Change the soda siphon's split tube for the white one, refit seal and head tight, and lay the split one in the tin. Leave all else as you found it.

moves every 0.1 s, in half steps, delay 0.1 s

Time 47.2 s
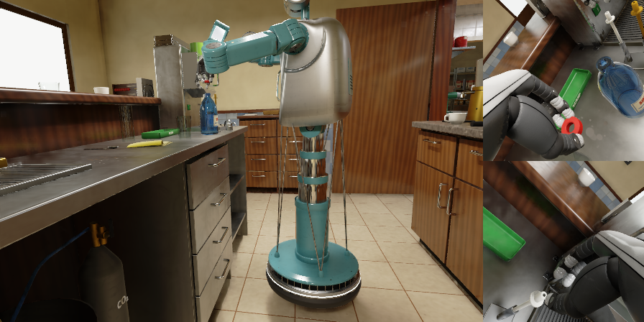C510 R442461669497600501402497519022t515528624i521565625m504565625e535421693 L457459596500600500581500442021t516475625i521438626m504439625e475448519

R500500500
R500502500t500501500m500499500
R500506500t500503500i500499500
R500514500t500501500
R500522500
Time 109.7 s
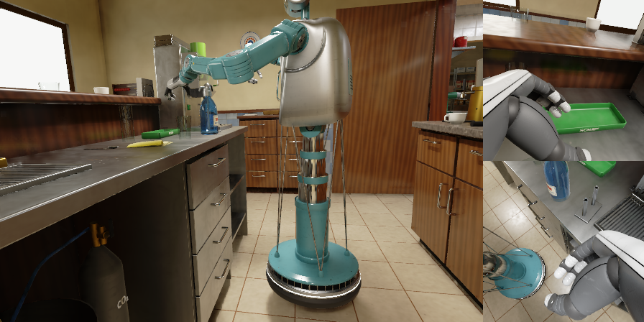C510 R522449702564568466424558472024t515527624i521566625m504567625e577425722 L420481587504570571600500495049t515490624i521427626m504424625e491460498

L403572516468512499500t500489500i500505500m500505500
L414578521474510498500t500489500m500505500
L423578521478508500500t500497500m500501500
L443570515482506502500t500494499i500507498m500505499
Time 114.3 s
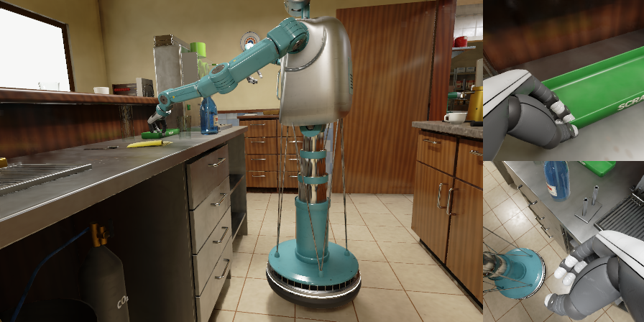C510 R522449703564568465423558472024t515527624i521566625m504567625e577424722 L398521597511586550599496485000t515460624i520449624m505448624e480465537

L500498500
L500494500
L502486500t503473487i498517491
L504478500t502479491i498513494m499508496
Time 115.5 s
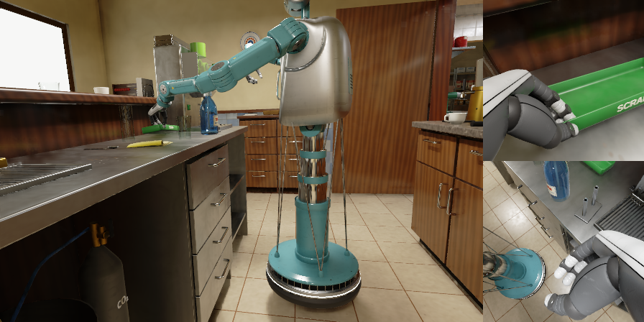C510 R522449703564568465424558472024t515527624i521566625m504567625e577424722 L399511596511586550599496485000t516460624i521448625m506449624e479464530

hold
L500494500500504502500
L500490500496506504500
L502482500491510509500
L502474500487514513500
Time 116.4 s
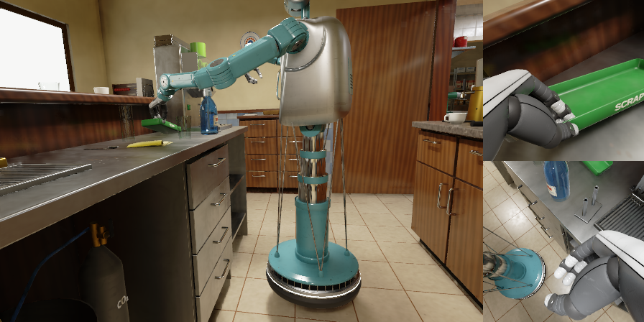C510 R522449703564568465424558472024t515527624i521566625m504567625e577424722 L400503596505593536594507468000t516460624i521447625m506449624e478460526

L504456498482522520500
L504456498482522520500e493474485
L506456499482524520500
L506456497480524520500
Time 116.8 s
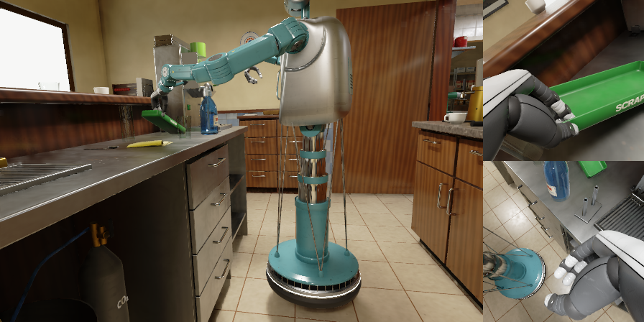C510 R522449703564568465424558472024t515527624i521566625m504567625e577424722 L400494595495597522586515451000t517460624i521447625m506449624e477455523

L506456499482522520500
L504456498482522520500
L504458498482522520500
L506460499482522520500
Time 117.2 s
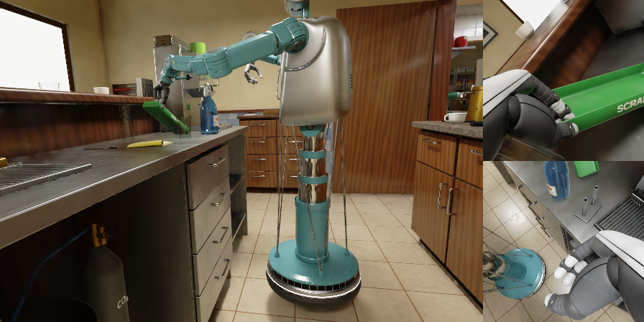C510 R522449703564568465424558472024t515527624i521566625m504567625e577424722 L401485594483598509574519435000t517460624i521447625m506449624e476451521

L506462499482522520500
L506464497482522520500
L506466497482524520500
L506470497480524520500
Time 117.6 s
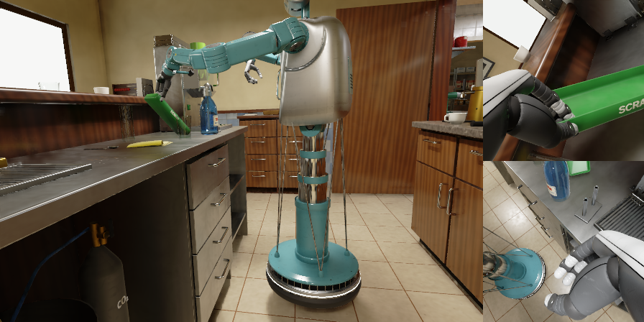C510 R522449703564568465424558472024t515527624i521566625m504567625e577424722 L401477593469595499559519422000t517459624i521447625m506449624e475447519

L504472498482522520500
L506474497482522520500
L506474497482522520500
L506476497482522520500
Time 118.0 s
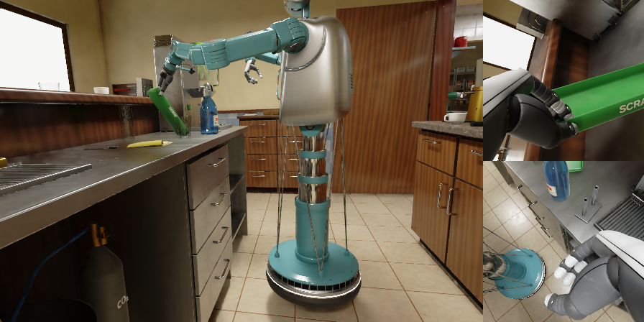C510 R522449703564568465424558472024t515527624i521566625m504567625e577424722 L402472592457590493545515412000t517459624i521447625m506448624e475445518

L504480496483520517500
L504484498485516513500
L504488500489512511500
L502494498495508506500
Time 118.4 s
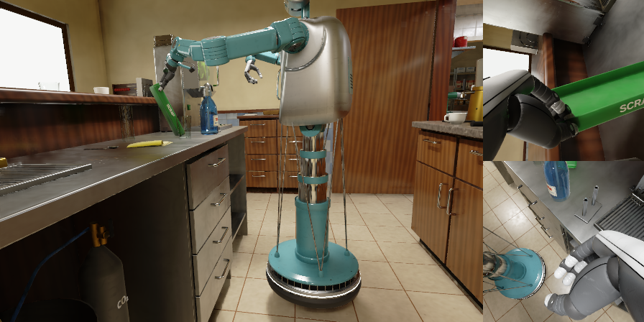C510 R522449702564568465424558472024t515527624i521566625m504567625e577424722 L402467592443582489529507404000t517459624i521447625m506448624e475443516

L500496498498504502500
hold
hold
hold
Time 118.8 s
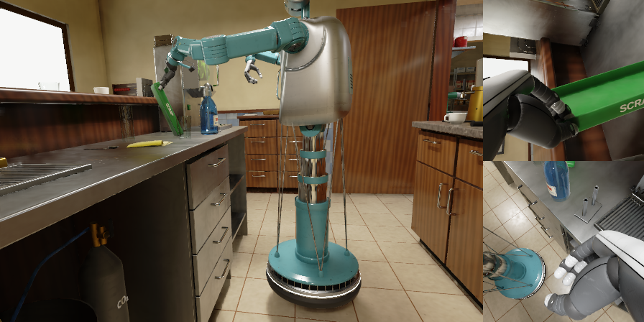C510 R522449703564568465424558472024t515527624i521566625m504567625e577424722 L402466591441580489526506404000t517459624i521447625m506448624e475442515

L502498500496502504500
L502494500495506506500
L504486498491510511500
L506480497485514515500
L506472497481520518500t502472486i498521489
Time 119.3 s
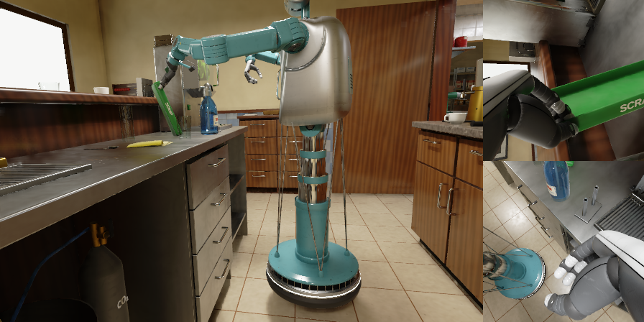C510 R522449703564568465424558472024t515527624i521566625m504567625e577424722 L403465591437577488522503402000t517459624i521447625m506448624e475442515

L506466497480524520500
L506458496480524522500
L506452496480524522500
L505446494480524522500
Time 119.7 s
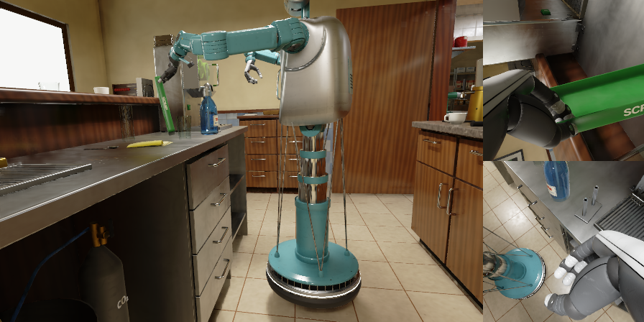C510 R522449703564568465424558472024t515527624i521566625m504567625e577424722 L403456590423563490504489401000t516459624i521448625m506447625e475438512

L507442493480524520500e499468490
L509440491481520518500e501466488
L513438489487514513500i498520489m499513493
L519436484491510509500
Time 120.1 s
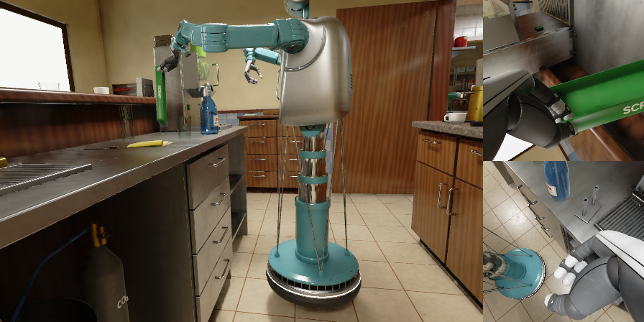C510 R522449703564568465424558472024t515527624i521566625m504567625e577424722 L404445589415552494492476403000t516459624i521448625m506447625e475433510

L522436480494506504500
L522442480498502502500i498519490m496514492
L519452482
L515466489
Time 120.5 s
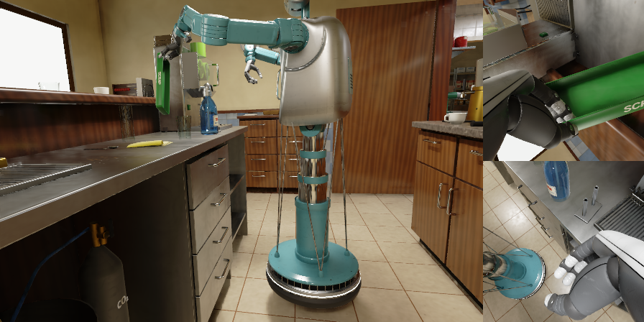C510 R522449703564568465424558472024t515527624i521566625m504567625e577424722 L408432586412547496488471405000t516460624i521449624m508447625e476427507

L509478493m499512493
L504488496
Lt504471486m502510495
Li499520489m503507496
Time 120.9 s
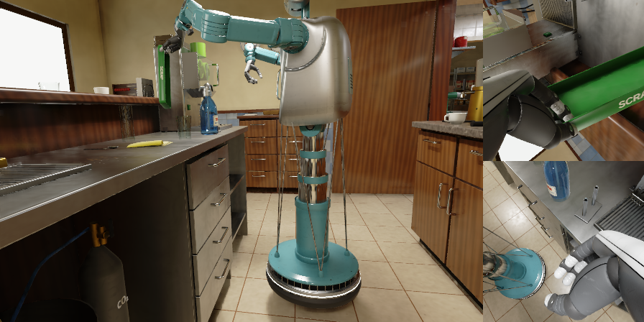C510 R522449703564568465424558472024t515527624i521566625m504567625e577424722 L411427584412547496489471405000t515460624i520448625m501449624e477425506

hold
Lt502471486m501510495
B495498499
Li498519490m501511494 B487495498
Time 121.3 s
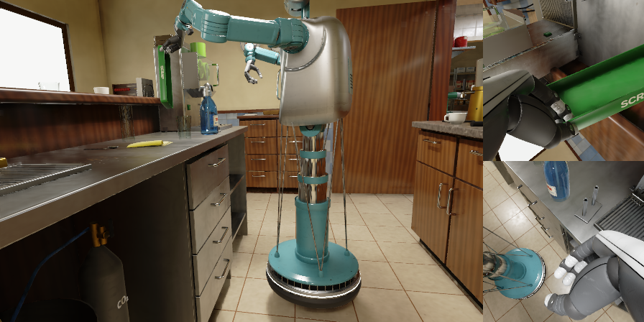C510 R522449703564568465424558472024t515527624i521566625m504567625e577424722 L410427584412547496489471405000t516460624i521448624m503448625e477425506

B477492496
B468490494
B460487493
B453484492
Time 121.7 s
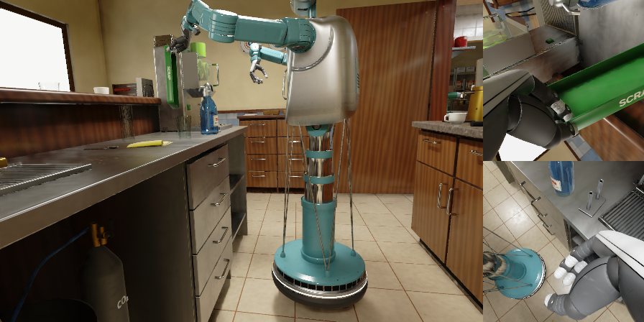C510 R536449702564568465423558473024t515527624i521566625m504567625e594424720 L422427585412548497487471405000t516460624i521448624m502449624e490425507

B447482491
B443481490
B440480489
B438479489
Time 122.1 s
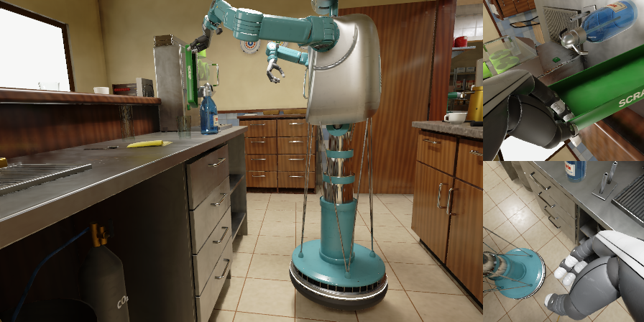C510 R561450700563568463423558475024t515527624i521566625m504567625e616424717 L444427586412548499485471405000t516460624i521448624m502449624e507425506

B437479489
B438480489
Lt501471486 B441480489
B444481490
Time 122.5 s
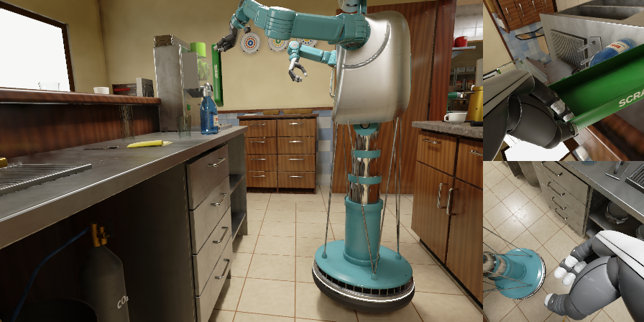C510 R594449697562568461422558478024t515527624i521566625m504567625e650424712 L474427587412547502482471406000t516460624i521448624m502449624e534425505

B449483491
B456485493
B463488494
B471490495
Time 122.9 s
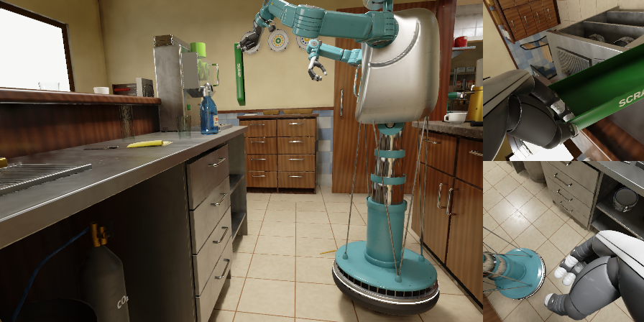C510 R624449693560568459421558480024t515527624i521566625m504567625e682424706 L500427587412547505479471407000t516460624i521448624m502449624e559425503

B480493496
B489496498
B498500498
B503503496
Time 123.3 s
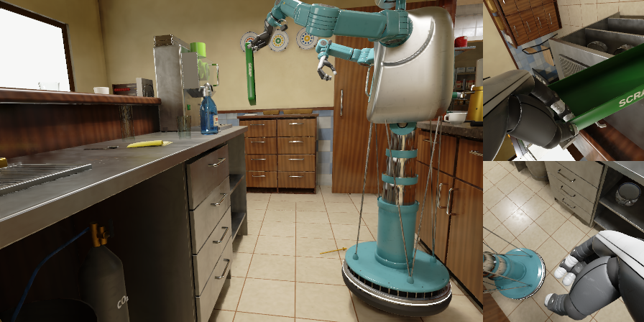C510 R633449692560568458421558481024t515527624i521566625m504567625e689424705 L508427587412547506478471407000t516460624i521448624m502449624e565425503

Lt500471485m503511493 B505505491
B507507485
B509510479
B512512474
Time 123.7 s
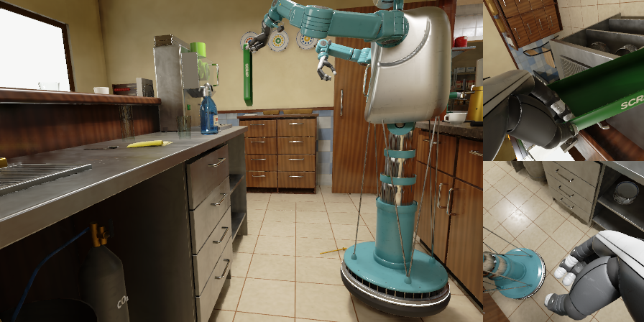C510 R633449693558568456420558484024t515527624i521566625m504567625e691424703 L505427592412547509475471408000t515460624i521448624m507448625e557425507

B515515469
B517517464
B519519459
B522521454
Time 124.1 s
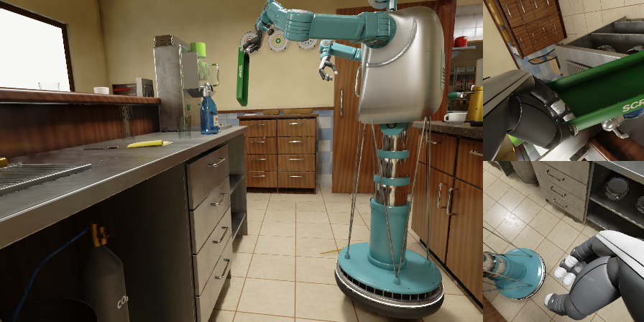C510 R635449694554568451419558491024t515527624i521566625m504567625e693424700 L499427605414548517467471410000t515460624i521448624m507447624e545425514

B525524450
B527526446
Lt501472486i498518491m498513492 B528527442
B530528438
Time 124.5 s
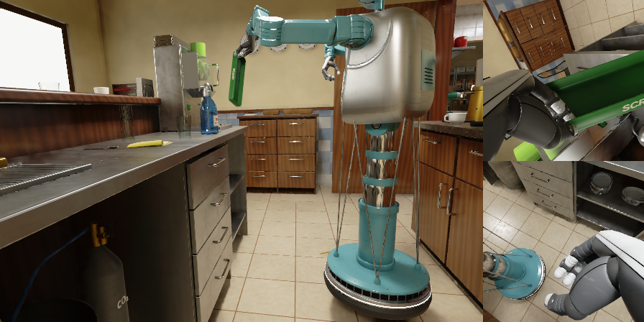C510 R640449697545568443419558505024t515527624i521566625m504567625e699424691 L490427633418548532451471417000t515460624i521448624m507447624e517425539

B533530434
Lt503471486m504511494 B534532431
B536533429
B537534426
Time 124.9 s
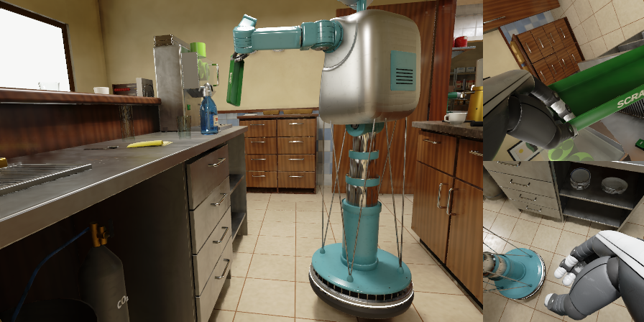C510 R646449698534568435421558520024t515527624i521566625m504567625e703424684 L487427663425548546437471428000t515460624i522448625m503449624e498425562

B538535423
Lm497513492 B539536421
B540536420
B541537419
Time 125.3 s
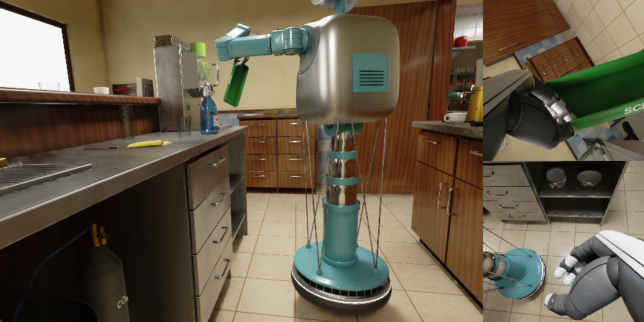C510 R654449699518568429428558538024t515527624i521566625m504567625e705424671 L491427702438548562422471444000t514460624i522449624m508447624e478425601

Lt504471486i498517491m497514492 B542538418
B542538417
B542538416
Lm502511494 B542538416
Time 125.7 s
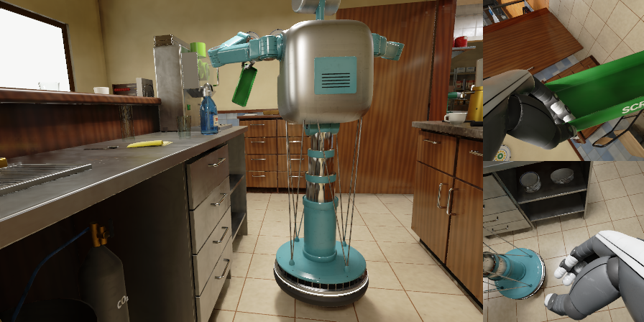C510 R661449698499568427440558555024t515527624i521566625m504567625e704424658 L504427742456548576410471466000t513460624i520449624m502448624e467425648

Li500519490m503509495 B542537417
B541537418
B540537419
L502498498 B540537420
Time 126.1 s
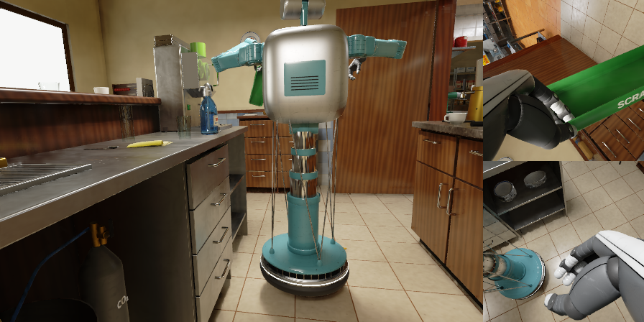C510 R669449694480568430456558569024t515527624i521566625m504567625e700424645 L529427778477548585405471490000t514460624i521448624m502449624e468425696

Li498518491m502511494 B539536422
B538534424
B537533427
B535532429
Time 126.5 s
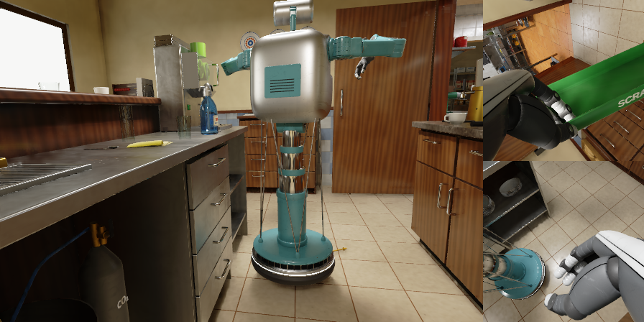C510 R675449689464568437474558577024t515527624i521566625m504567625e693424634 L559427804498548588405471514000t515460624i522448625m501449624e481425740

B533531432
B531530436
B530529440
B528527443
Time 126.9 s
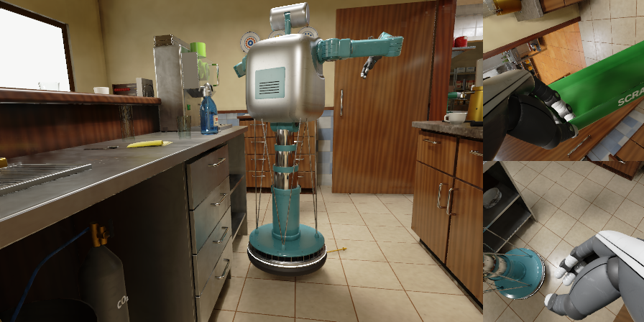C510 R679449684451568446491558581024t515527624i521566625m504567625e685424626 L591427821517548586410471534000t515460624i523448625m502449624e500425775

B526524447
B523522452
B521521457
B519519461
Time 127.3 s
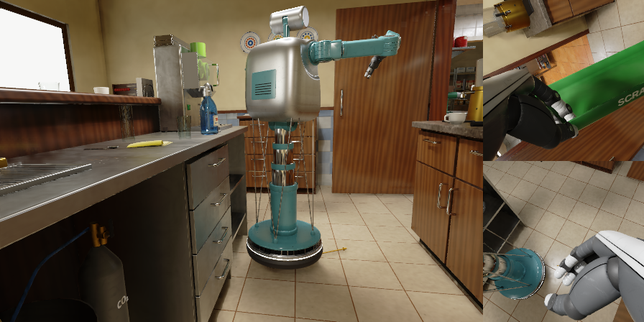C510 R682450679443568455505558581024t515527624i521566625m504567625e678424621 L617427829531548582417471548000t515460624i523448625m502449624e520425799

Lt502470485i497519490m503511493 B517516466
B514514471
B511512476
B508509481
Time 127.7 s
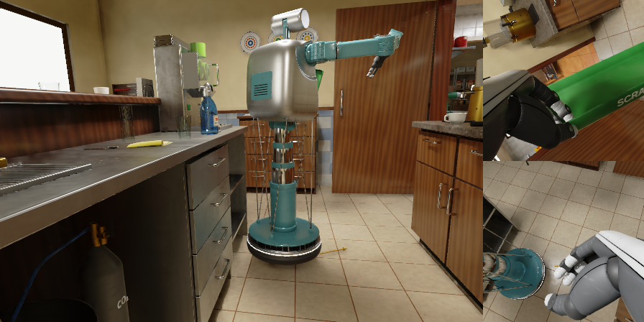C510 R683450676438568462514558580024t515527624i521566625m504567625e672424618 L637427832540548578423471557000t515460624i520448625m502449624e538425814

B506506487
B504504492
hold
hold
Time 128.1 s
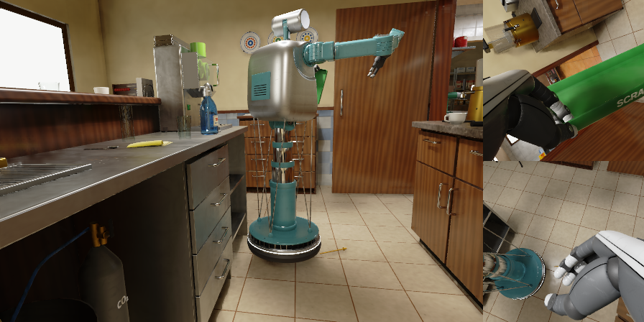C510 R683449675437568464517558580024t515527624i521566625m504567625e670424618 L642427832543548577425471560000t515460624i520448625m502449624e542425817

hold
hold
hold
hold
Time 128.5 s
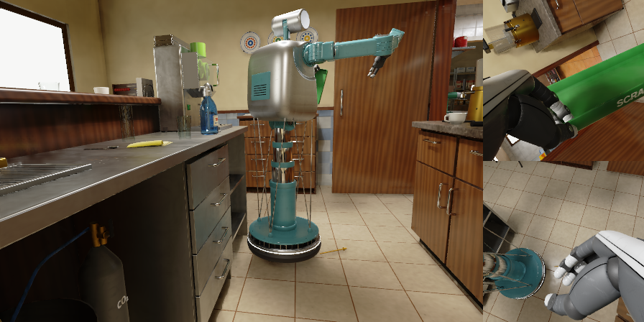C510 R683449674437568464517558580024t515527624i521566625m504567625e670424618 L642427832543547577425471560000t515460624i520448625m502449624e542425817

hold
Rt500499500i500501500m500501500 L500500498
R498508500500502500500t500497500i500503500m500503500 L499506494
R496520502500506498500 L501516488
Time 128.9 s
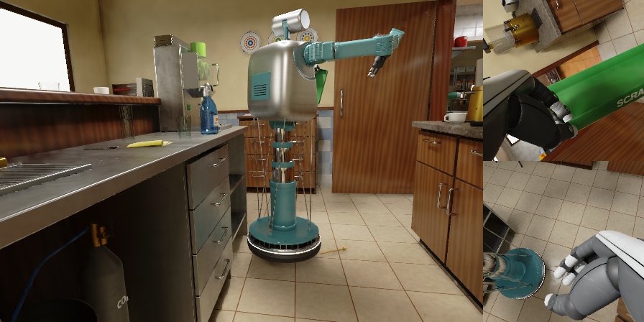C510 R683450675436568464518558580026t515526624i521567625m504568625e670424617 L642428832543548577425471560000t515460624i520448625m502449624e542426817

R492534503500510498500 L502528482500502500500
R488548505500514496500 L504538474
R485564507498520496500 L503552464498502498500t502470486m503512493
R483578509497524494500 L504564457498502498500
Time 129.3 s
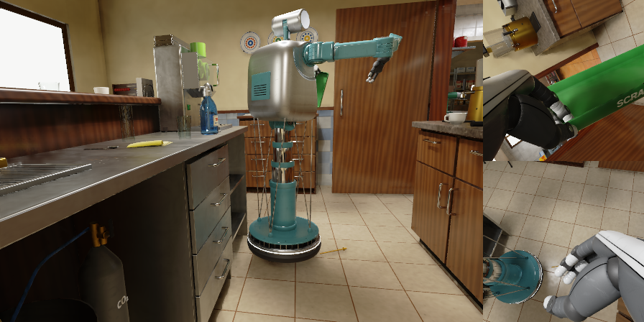C510 R681458676435569469525558577030t515524624i521569625m504569625e669427614 L643434828544548576426471561000t515460624i520448625m502449624e541428818

R481590510497526494500 L506576449498502500500
R477598510499528494500 L507582443498504500500t502470485m497509495
R477602512499530492500 L507586441498504498500
R475604512497532492500e484520473 L507586443496504498500i499516491
